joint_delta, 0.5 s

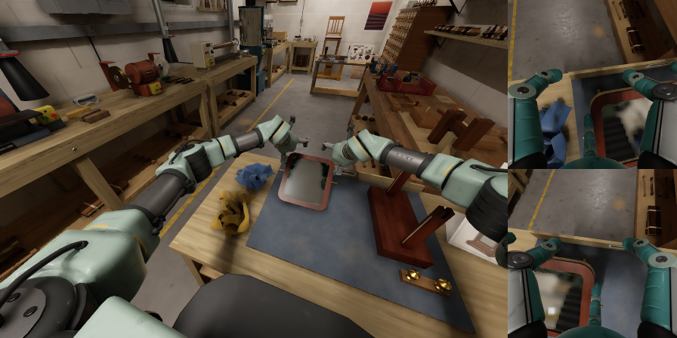R joints 91 16 -103 64 -134 52 -16, 779 -69 163, 70 16 -69, -20 -89 -40, 101, tips 0 -58 147, 50 29 147, -47 36 146. L joints 76 21 -72 66 -150 66 -38, 779 114 162, 70 -17 -70, 19 -89 41, 101, tips 0 58 146, 50 -29 147, -48 -36 146. Torso joints 379. Base. Head 21 40. Camera 108 31 603, 71 28 -65, 36 -93 0

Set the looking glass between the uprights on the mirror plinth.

R585574489735432619608498t500499500i500500500m494482500 L549581477730461641587497t500500500i500500500m495518500 B500500500
